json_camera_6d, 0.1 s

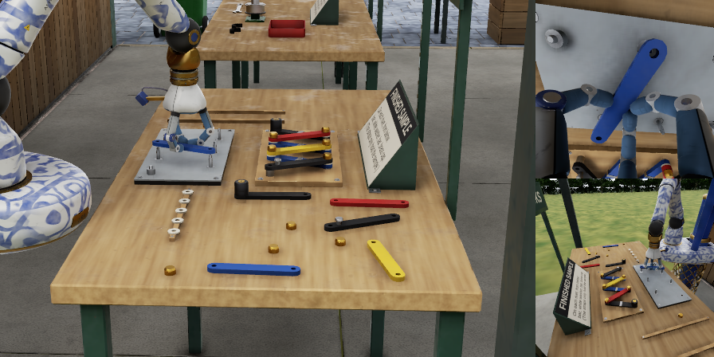R -179 -64 1940, -1 93 36, 44 -31 84, 17, tips 0 -23 130, 9 11 129, -6 11 129. Base. Camera 1491, 0 -94 -34
{"arm": {"position": [-0.179, -0.064, 1.940], "rotation": [-0.897, -0.168, 0.409, 0.442, -0.314, 0.840], "gripper": 0.017, "thumb": [0.000, -0.023, 0.130], "index": [0.009, 0.011, 0.129], "middle": [-0.006, 0.011, 0.129]}, "base": [0.000, 0.000, 0.000]}

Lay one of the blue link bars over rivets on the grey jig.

{"arm": {"position": [-0.178, -0.059, 1.941], "rotation": [-0.897, -0.168, 0.409, 0.442, -0.315, 0.840], "gripper": 0.003, "thumb": [0.000, -0.012, 0.125], "index": [0.006, 0.003, 0.124], "middle": [-0.004, 0.000, 0.124]}, "base": [0.000, 0.000, 0.000]}
